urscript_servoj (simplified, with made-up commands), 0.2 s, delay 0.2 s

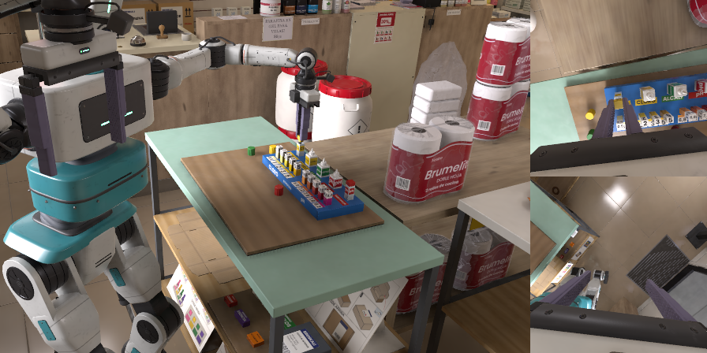R joints -20 142 43 74 -44 111 -158, 410 -332 457, 0 0 -100, 0 -100 0, 128. L joints 81 96 -81 78 -89 91 34, 317 664 113, 0 0 -100, 79 -61 0, 19. Torso joints 339. Base. Camera 986 -836 788, -42 79 -45, 87 49 3
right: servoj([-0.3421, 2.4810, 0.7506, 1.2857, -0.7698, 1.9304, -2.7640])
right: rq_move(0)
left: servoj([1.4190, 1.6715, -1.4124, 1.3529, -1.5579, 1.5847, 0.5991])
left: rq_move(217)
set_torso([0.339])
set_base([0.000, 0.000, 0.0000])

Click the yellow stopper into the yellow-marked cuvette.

left: servoj([1.3934, 1.6744, -1.4405, 1.3507, -1.5358, 1.5296, 0.5845])
left: rq_move(231)
set_base([0.000, 0.000, -0.0002])
